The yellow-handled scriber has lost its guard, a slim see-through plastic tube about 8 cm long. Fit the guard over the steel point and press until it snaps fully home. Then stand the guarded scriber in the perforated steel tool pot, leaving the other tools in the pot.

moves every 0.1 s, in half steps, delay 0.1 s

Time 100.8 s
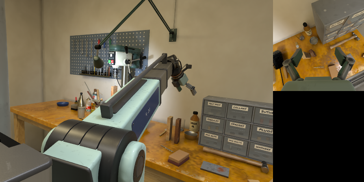C508 R578533508557571542556504417096e537500461

hold
R502506493500506506500
R501514483500518514500
R502528468505534528500
R504540452510552543500
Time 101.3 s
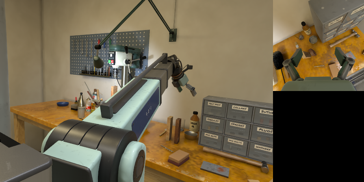C508 R578535505555575537547509412096e538500462

R506550439518564552500
R505552435527570552500
R503552436534574548500
R505550438543576542500
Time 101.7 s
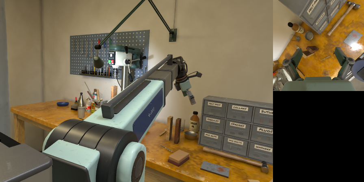C508 R579544494543585529502531405096e544502456

R506548439546578537500
R508546441546580531500
R506546439540582528500
R506546439534586528500
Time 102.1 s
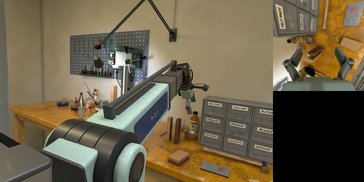C508 R580553483540586532451550428096e546510444

R506544439529586531500
R506542439527586535500
R506544437527586538500
R505542435528584539500
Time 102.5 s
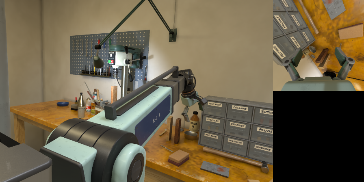C508 R581561472538589527414545474096e547515436

R506542434531584536500
R506542434536584532500
R508544432537586528500
R506544431533588527500
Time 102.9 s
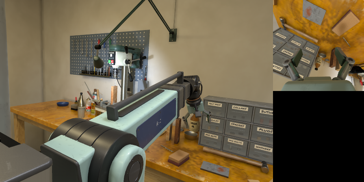C508 R582569460533590527408525529096e550521425

R508544430529588528500
R506544431523588530500
R506542431520588533500
R506540434520588533500
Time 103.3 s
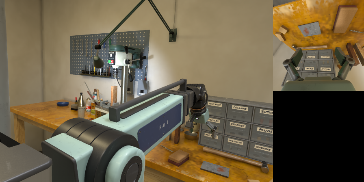C508 R584576448530592524435502576096e551527414

R506540434523588533500
R506540437529588531500
R506536439530582524500
R506532448529572519500
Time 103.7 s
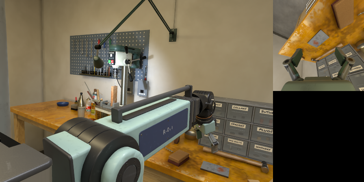C508 R585584436526594525485479597096e554532404

R504524461525558512500
R505516470518542508500
R502510482511526503500
R500506489507516502500
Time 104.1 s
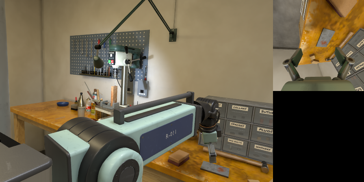C508 R586587430528592529515467593096e552536396

R500504494
hold
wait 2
B500501500
B500504500
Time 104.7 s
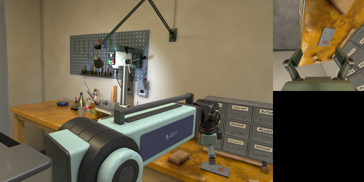C508 R586588430528591529518465592096e552537395

B500507499
B500511498
B500516498
B500520498
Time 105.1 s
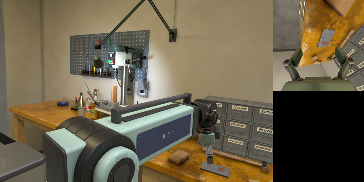C508 R583588431528591529518465592096e548537398

B500523497
B500526497
B500530496
B500534496
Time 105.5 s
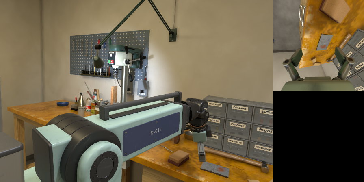C508 R575588436529591529519465592096e540537403

B499537496
B499540495
B500543494
B499547494
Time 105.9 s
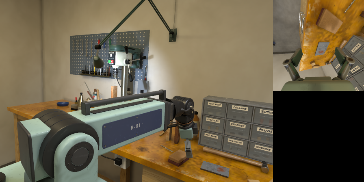C508 R563588443529591528520465592096e527537411

B498550494
B499553494
B499556494
B497558493
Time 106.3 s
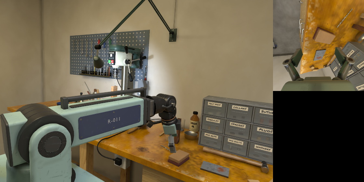C508 R547588453530591528522465591096e509537422

B497560492
B497563492
B496565492
B496567492
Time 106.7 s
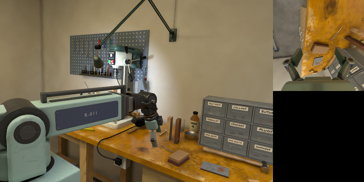C508 R527588465530591527524465591096e488537435

B496569492
B495571492
B494572491
B493573491
